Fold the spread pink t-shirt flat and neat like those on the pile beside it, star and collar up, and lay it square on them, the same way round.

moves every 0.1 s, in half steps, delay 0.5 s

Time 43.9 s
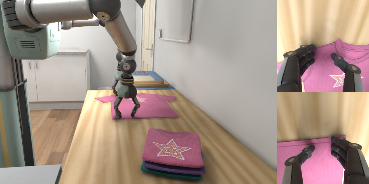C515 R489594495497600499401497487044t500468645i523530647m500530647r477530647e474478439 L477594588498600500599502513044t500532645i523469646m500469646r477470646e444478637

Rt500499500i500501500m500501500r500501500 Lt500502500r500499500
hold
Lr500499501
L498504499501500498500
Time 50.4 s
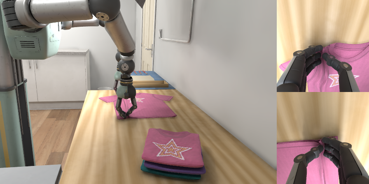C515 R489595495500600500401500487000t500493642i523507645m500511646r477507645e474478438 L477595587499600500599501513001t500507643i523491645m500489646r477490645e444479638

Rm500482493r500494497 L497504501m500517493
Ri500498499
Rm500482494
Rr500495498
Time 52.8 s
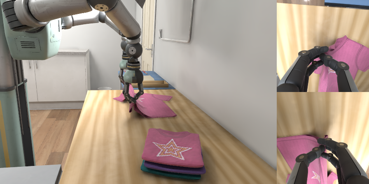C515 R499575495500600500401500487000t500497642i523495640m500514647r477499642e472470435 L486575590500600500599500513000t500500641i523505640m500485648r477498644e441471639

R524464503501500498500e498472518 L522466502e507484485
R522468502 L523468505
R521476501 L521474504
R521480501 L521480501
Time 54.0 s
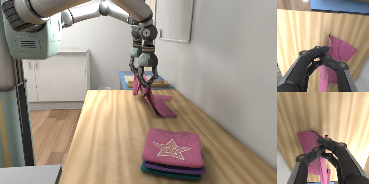C515 R515557498500600500401500487000t500497642i523495640m500514647r477499642e471459442 L503556591500600500599500513000t500499640i523506640m500485648r477498644e444460631

hold
L498496499
hold
hold
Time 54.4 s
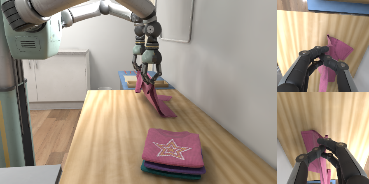C515 R518554498500600500401500487000t500497642i523495640m500514647r477499642e471458444 L506554592500600500599500513000t500499640i523506640m500485648r477498644e445459629

L497500501
hold
hold
hold
hold
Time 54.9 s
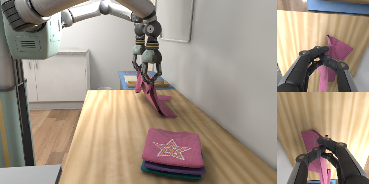C515 R518554498500600500401500487000t500497642i523495640m500514647r477499642e471458444 L506554592500600500599500513000t500499640i523506640m500485648r477498644e445459629

R496510500499500497500 L496508500499500497500
R494518498500500496500 L493518500
R491522499500500496500 L493522500500500496500
R492522497500502496500 L491522499500500496500
R492522497500502496500 L493520500500498496500
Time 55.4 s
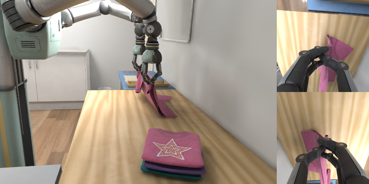C515 R518554498500600500401500487000t500497642i523495640m500514647r477499642e471458444 L506554592500600500599500513000t500499640i523506640m500485648r477498644e445459629

R492520497502500494500 L491520499502498494500
R483522496502500494500 L485520497502500494500
R476520497502500494500 L478520498500500493500
R474520495501500491500 L473520497501500491500
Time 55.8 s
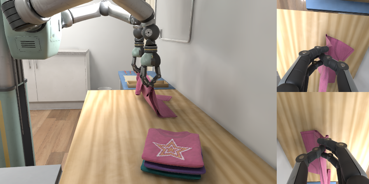C515 R517560498503600500401503488000t500497642i523495640m500514647r477499642e472460443 L504560592503600500599497513000t500499640i523506640m500485648r477498644e444462631

R474520495501500491500 L473520497501500491500
R473520494501500491500e497508486 L473520497501500491500
R474520495501500491500e498506489 L474520495500500493500
R474520495502500494500e498506489 L473520497502500494500
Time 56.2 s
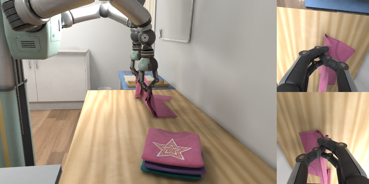C515 R514564498507600501401507487000t500497642i523495640m500514647r477499642e471463439 L502564591507600501599493513000t500499640i523506640m500485648r477498644e443464635

R474520495502500494500e499512490 L473520497503500492500
R474520495501500491500 L472520496501500491500
R473520494501500491500 L473520497500500493500
R473520494500500493500 L473520497502500494500
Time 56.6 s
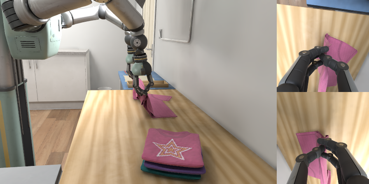C515 R508569497515599502402515487000t500497642i523495640m500514647r477499642e471464435 L496569591514599502598486513000t500499640i523506640m500485648r477498644e440467639

R474520495500500493500 L473520497503500492500e497508505
R476522497503500492500 L473520497501500491500e497510505
R474522495503500492500 L476520497501500491500e495510508
R473520494500500493500 L474520495500500493500
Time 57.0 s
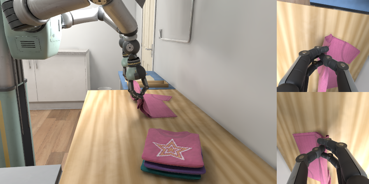C515 R503574496520598502403520487000t500497642i523495640m500514647r477499642e470467432 L491573590519598502597481513000t500498640i523506640m500485648r477498644e438469642

R474518495500500493500 L473518497500500493500
R473518497501502491500 L473518497501500491500
R472518496501502491500 L473520497503500492500
R473518494503500492500 L473518497502500494500
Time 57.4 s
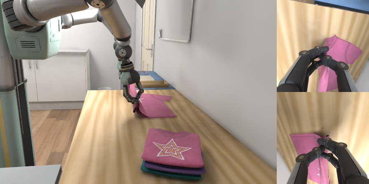C515 R498579495526597503404526487000t500497642i523495640m500514647r477499642e470470431 L486579589526597503596474512000t500498640i523506640m500486648r477498644e437471643

R475518494502500494500 L474516495500500493500
R474516495500500496500 L472516496r500509496
R473512497 L473512497e500522504
R474512495 L473510497e497528508
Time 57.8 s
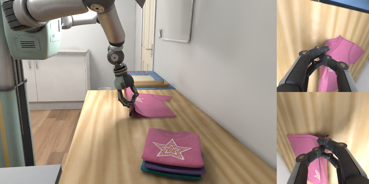C515 R493583495531595504406531488000t500497642i523495640m500514647r477499642e470473430 L481583589531595504594469512000t500498640i523506640m500486648r477498644e436474645

R474512495 L473512497i500501500m500523490e497526508
R473512494e500524496 L473512497e498518506
R474510495e499532490 L476510497
R474512495e502524497 L474512495
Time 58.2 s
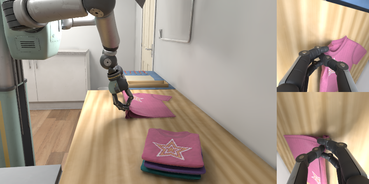C515 R488586494534594505407535488000t500497642i523495640m500514647r477499642e471476430 L476586588534594504593466512000t500498640i523506640m500486649r477498644e435478646

R474510495 L474510495
R476508497 L476506497
R479504496 L478504498
R479502496r500494498 L479504499
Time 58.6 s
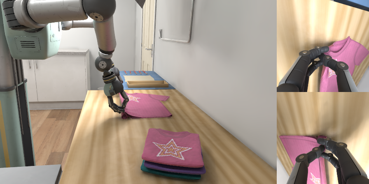C515 R482589493534594504407534488000t500497642i523495640m500514647r477499642e471481429 L470589587534594504593466512000t500498640i523507640m500486649r477498644e434482648

R479504496 L479502499
R481504497 L478502498
R481502497r500494497 L481502497e498514503
Rt500521487 Le498512503
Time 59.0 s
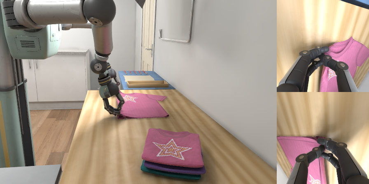C515 R478591493534594505407535488000t500497642i523495640m500514647r477499642e471483429 L465591587534594504593466512000t500498640i523507640m500486649r477498644e434484648

hold
R498498499 L498498499
Rm500478492
Rt500521486i500499500
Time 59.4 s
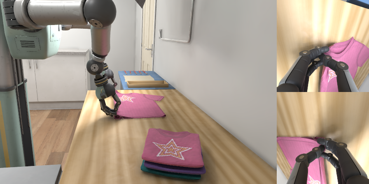C515 R473592492534594505407534488000t500497642i523495640m500514647r477499643e471484430 L461592586534594504593466512000t500498640i523507640m500486649r477498644e434486648

R498498499
R497498501r500493497 L497498498
R496496502r500494497 L496498495501498498500t500484489
R494496501499500502500t500512492i500506502m500485494r500500499 Lt500493495i500493502m500516493r500502498
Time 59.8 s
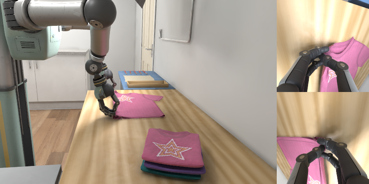C515 R473592492534594505407534488000t500497642i523494640m500514648r477499643e471484430 L461592586534594504593466512000t500498640i523507640m500486649r477498644e434486648

Rt500494499i500518505m500498497r500513502 Lt500511502i500481505m500503496r500490501
Rt500482502i500523505m500506499r500521503 Lt500524505i500477506m500494498r500482503
Rt500479503i500520504m500509499r500521503 Lt500526505i500479504m500493498r500481502
Ri500513502r500514502 Li500487502m500492500r500488501
R500500500t500492501m500504500r500506501 Lt500509501m500496500
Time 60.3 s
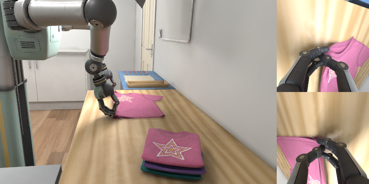C515 R473592493534594504407534488000t500497642i523495641m500514648r477499643e472484431 L461592585534594505593465513000t500498640i523506640m500486649r477498644e435486647

hold
R496498500i500502500 L497498498
R489496498 L489496498501500503500i500499500
R482494498499500502500t500499500 L482494498500500504500i500499500m500499500
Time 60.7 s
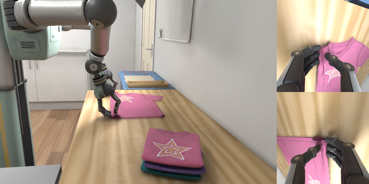C515 R472592493533594504407534488023t500480645i523518646m500520646r477520646e472484431 L461592586534594505593465513022t500520644i523482646m500480646r477480646e435486647

R478494498500500504500i500501500 L479494496500500504500
R478494498500500504500m500501500r500501500 L476494497500500504500t500501500i500499500r500499500
R479494496500500504500i500501500 L479494496500500504500
R481492497498500506500t500498500i500502500m500502500r500502500 L481492497500500504500t500502500i500498500m500498500r500498500
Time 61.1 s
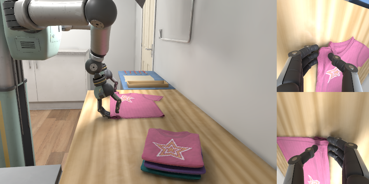C515 R472592492533594504407534488027t500477645i523521646m500521646r477522647e472484431 L460592585533594505593466513026t500523645i523479646m500479646r477478646e435486647

R487482499499500509500 L488482497499500509500
R497472501500500512500t500498500i500502500m500502500r500502500e493466488 L497470498499500513500t500502500i500498500m500498500r500498500
R503466499499500513500t500498500i500502500m500502500r500502500e494464491 L503466499499500513500t500502500i500498500m500498500r500498500
R503466499497500515500t500498500 L503466499499500513500t500502500i500498500
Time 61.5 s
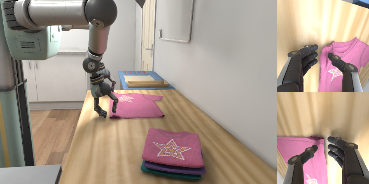C515 R467591492530595504406531488028t500476645i523522646m500522646r477522647e472483432 L455591585530595504594469513028t500524645i523478646m500478646r477478646e435486647

R500466500499500513500t500498500i500502500m500503500r500502500 L500468500499500513500t500503500i500498500m500498500r500498500
R502468501500500512500t500498500 L502468501499500513500
R500480500499500509500 L501478498i500499500
hold
